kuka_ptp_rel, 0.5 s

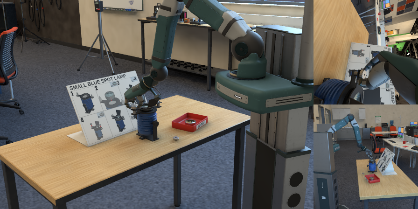R joints 55 48 120 -37 -48, 356 -448 176, -18 -53 -83, 95 -32 0, 14, tips 15 26 124, 16 67 126, 6 43 74. Torso joints 815. Base. Camera 846 1191 745, -33 -89 -31, -94 35 -2

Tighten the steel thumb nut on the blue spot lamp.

PTP_REL {A1 1.78, A2 -1.54, A3 -4.50, A4 13.73, A5 22.12}
GRIP(0.0)
SET_thumb({thumb_x 1.4, thumb_y 14.9, thumb_z -4.4})
SET_index({index_x 2.4, index_y -15.5, index_z -5.3})
SET_middle({middle_x 1.1, middle_y -0.1, middle_z -3.2})
